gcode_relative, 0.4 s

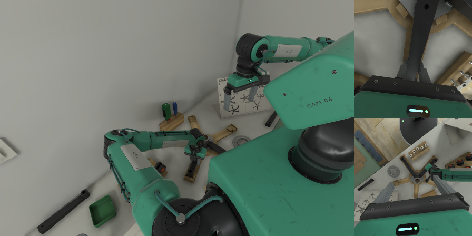R 381 -143 468, 0 -1 -100, 0 100 -1, 110. L 472 -8 41, 0 0 -100, -75 -66 0, 29. Base. Camera -3 282 852, 70 -29 -65, -42 -90 -5

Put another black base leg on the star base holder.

T2 G91 G1 X0.4 Y-0.5 Z0.4 A-0.3 B0.0 C0.0 S43.8
